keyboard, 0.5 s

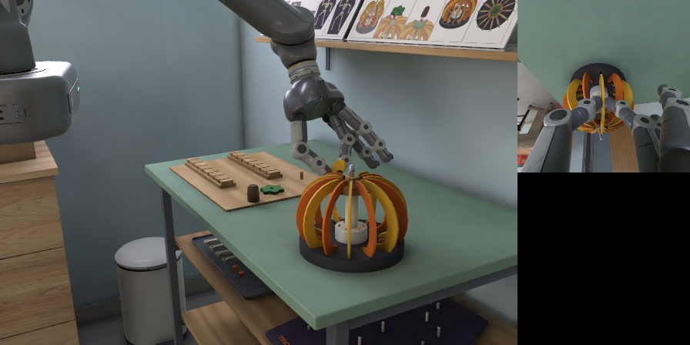R 126 286 971, 23 88 -41, 95 -10 30, 0, tips 0 -13 176, 30 99 175, 0 9 178, -30 99 175. Base. Camera 414, -1 29 96, 100 3 0

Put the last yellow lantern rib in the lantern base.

> d2 f6 j1
